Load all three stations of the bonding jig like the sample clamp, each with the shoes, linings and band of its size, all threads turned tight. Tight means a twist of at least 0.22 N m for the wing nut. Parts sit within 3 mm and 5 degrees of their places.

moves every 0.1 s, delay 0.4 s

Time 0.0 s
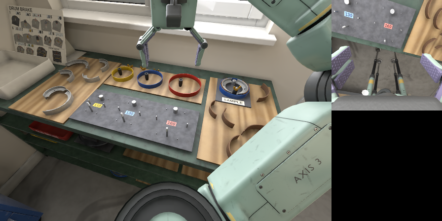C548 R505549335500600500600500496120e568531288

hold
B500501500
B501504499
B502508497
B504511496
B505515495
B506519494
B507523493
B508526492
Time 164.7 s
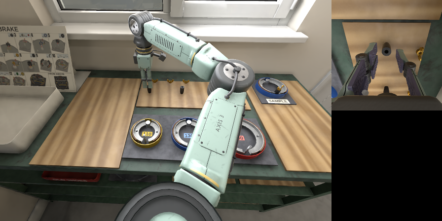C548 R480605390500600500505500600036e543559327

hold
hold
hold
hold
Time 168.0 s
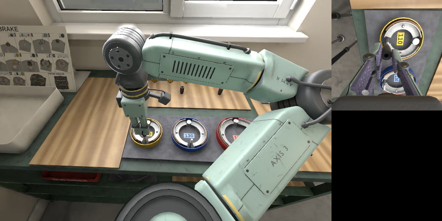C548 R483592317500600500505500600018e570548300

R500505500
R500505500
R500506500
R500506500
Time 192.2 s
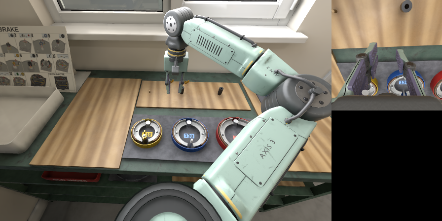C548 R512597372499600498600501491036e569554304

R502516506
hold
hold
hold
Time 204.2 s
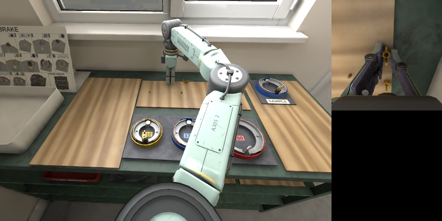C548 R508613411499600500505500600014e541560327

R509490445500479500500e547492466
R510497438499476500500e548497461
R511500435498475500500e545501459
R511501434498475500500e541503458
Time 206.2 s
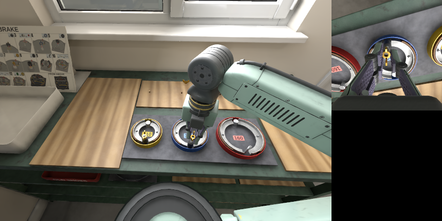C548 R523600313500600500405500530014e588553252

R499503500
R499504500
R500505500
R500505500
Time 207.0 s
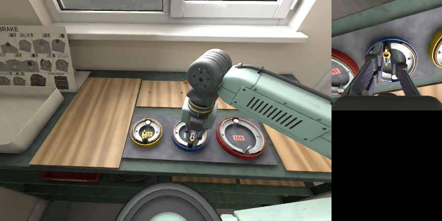C548 R523602313500600500405500531014e589554252

R500501500500543500500
R500501500500553500500
R500501500500555500500e495485493
R501501500500555500500e497494497
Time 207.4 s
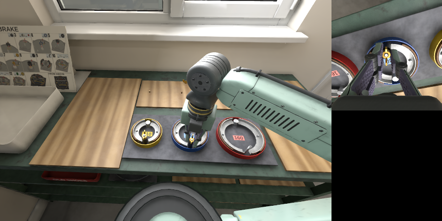C548 R523603313500600500409500542014e588553252

R501502500500555500500e497495498
R501502500500554500500e499499499
R501502500500551500500e500502501
R500501500499534500500
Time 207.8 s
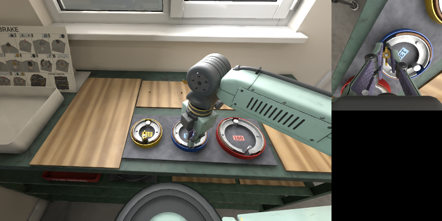C548 R523604313500600500466500594014e586546248

R500501500500513500500e501502501
R500501500500502500500
hold
R500501500500500500510
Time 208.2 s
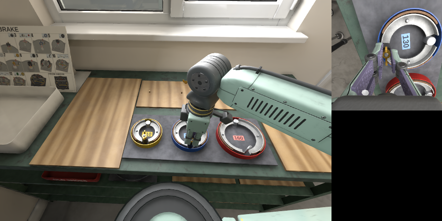C548 R523603313500600500532500595014e586545248

R500501500500500500505
hold
hold
hold
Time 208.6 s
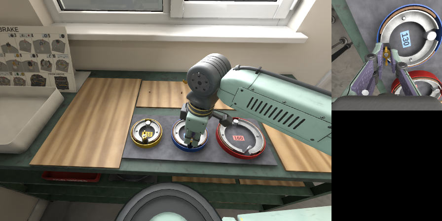C548 R523604313500600500534500594014e586546249

R500496500
R500491500
R500488500
R500488499500499500481
R498492493
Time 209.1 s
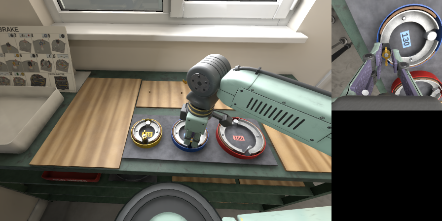C548 R523604313500600500534500594019e586546248

R496496487500500500500
R495499486
R496502489e499498492
R498508494
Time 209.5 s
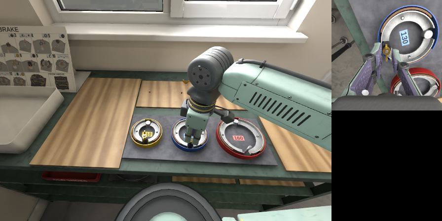C548 R523599312500600500533500594019e586545247

R498511498
R491508506
R485503513e500501529
R486501520e501507538
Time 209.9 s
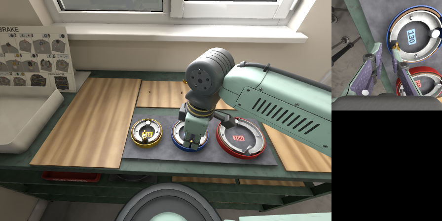C548 R521599308500600500533500594017e586545245

R491500524e499506534
R501500525e498502522
R511500521
R522500510
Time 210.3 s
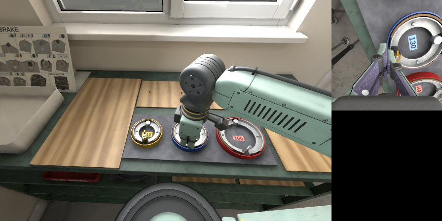C548 R518602310500600500533500594000e586545250

R529500496
R533500489e506512465
R530500487
R518501483
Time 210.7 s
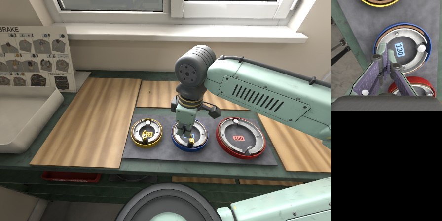C548 R519602320499600500534501594000e587548259

R503501478
R490500477
R481500481e498493497
R476500489e497488508
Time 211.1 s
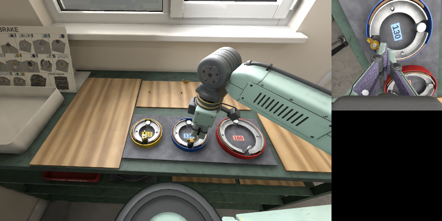C548 R531602316499600500534500594000e589553245

R475500497e496486518
R476500507
R479500514
R484500521
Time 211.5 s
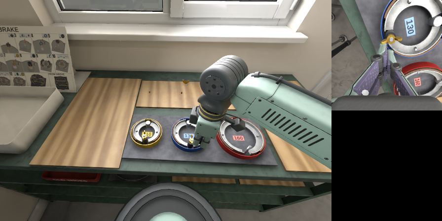C548 R527602308500600501534499594000e588553242

R492500524
R502500524e497497517
R511500521e499500506
R521500509e503506489
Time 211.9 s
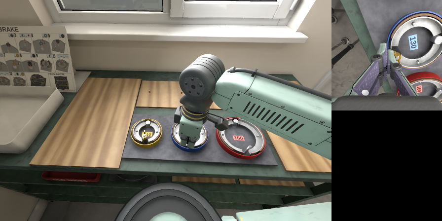C548 R517602311500600500533500594000e586546255

R529501496e506512474
R533500489e507514466
R531500487e505514467
R518501483e502509471
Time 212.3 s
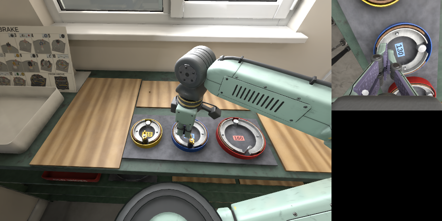C548 R518602320500600500534500594000e586546258

R503501478
R490500478
R481500481
R476500489
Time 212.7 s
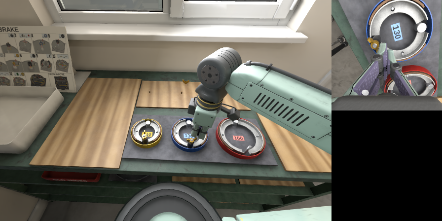C548 R531602315499600500534500594000e588552244

R474500497e496486519
R476500507e496485526
R479500514e495486530
R485500521e495490530
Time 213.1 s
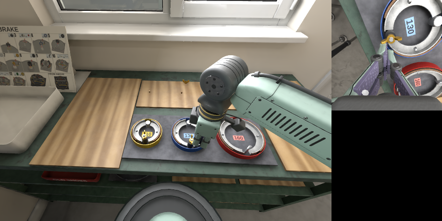C548 R526602307500600501534499594000e588551243

R491500525e495493527
R501500525
R511501520
R522500509
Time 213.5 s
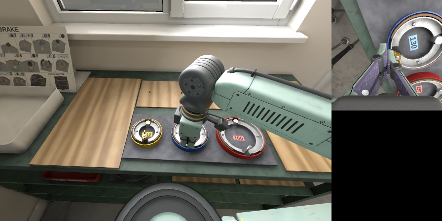C548 R517602311500600500533500594000e586545254

R529500496e507510472
R533500489
R531500487
R518501483
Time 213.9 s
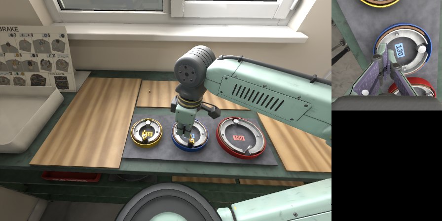C548 R517602319500600500533500594000e585545259

R503501478
R490501477e498497485
R482500480
R476500489
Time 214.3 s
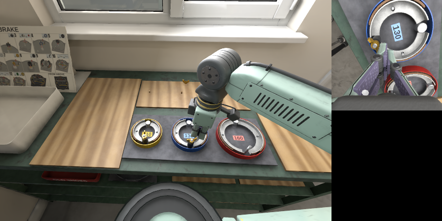C548 R530603316499600500534500594000e588550247

R474500497
R475500507
R479500513e495486529
R485500520
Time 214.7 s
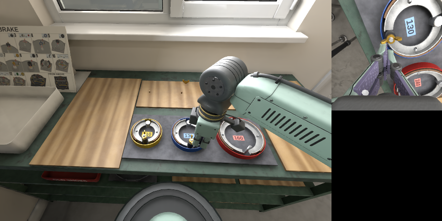C548 R526603307500600501534500594000e587549242

R491500525e498501531
R501500526e503515527
R511500521e504517514
R522500509e506514491
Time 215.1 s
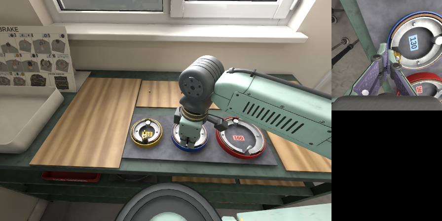C548 R517603310500600500533500594000e585544254

R527499496e506512475
R520494493e504506478
R507489495500500499535e500497491
R498490494e499494496
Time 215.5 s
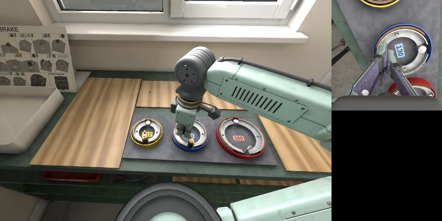C548 R518603320499600500534501594000e587550259

R496494490e499495494
R496497487
R496499489
R498500493
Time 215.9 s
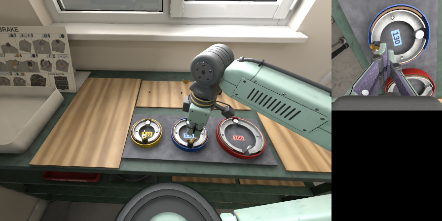C548 R525600317500600500534500594000e588550253

hold
hold
hold
R499506501
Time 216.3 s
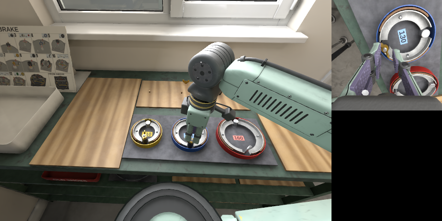C548 R523599313500600500534500594027e588549251

R499511502
R500514502
R500512501500500500465
R500508500
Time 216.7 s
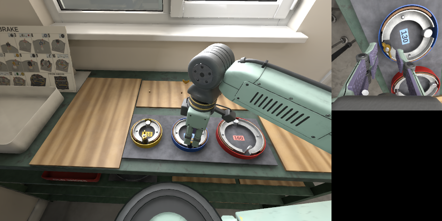C548 R523599313500600500534500594035e588550251

hold
hold
hold
hold
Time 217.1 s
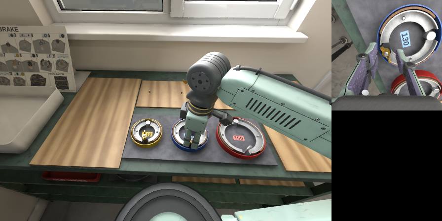C548 R523604313500600500534500594034e588552252

hold
R500499500
R500499500500504500500
R500499500500522500500e496486494
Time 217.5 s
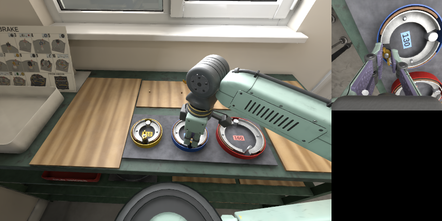C548 R523605313500600500534500594014e588552252

R500500500500542500500
R500500500500552500500e495484492
R500500500500554500500e497491495
R500500500500556500500e500498498
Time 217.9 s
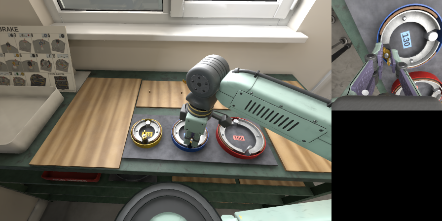C548 R523605313500600500539500592014e588550251

R500500500500555500500e502505501
R500500500500555500500e501501500
R500500500500554500500e500500499
R499500500500546500500e499496498
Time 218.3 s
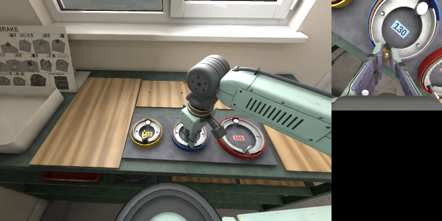C548 R523605313500600500591500541014e586545248

R499500500500536500500e502504501
R499499500500532500500
R499499500500530500500e499496498
R499499500500531500500e502503500
